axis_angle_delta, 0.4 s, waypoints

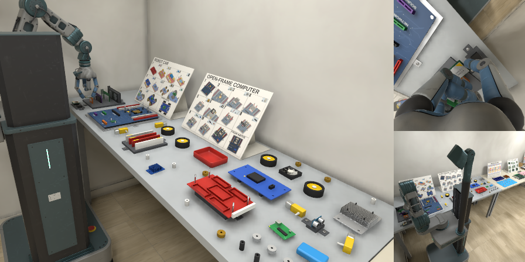R 278 -314 83, 0 0 -100, 100 -2 0, 0, tips 0 24 126, 28 0 162, 0 -17 94, -28 0 162. Base. Camera -1368 146 558, 74 -56 -39, -59 -81 5

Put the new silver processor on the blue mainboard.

position: -5.8 -6.9 -0.1; rotation: -0.01 0.01 -1.00 25.7; thumb: 0.0 0.5 -0.5; index: -0.5 0.0 -0.1; middle: 0.0 -0.4 0.0; ring: 0.5 0.0 -0.1
base: 0.0 0.0 0.0
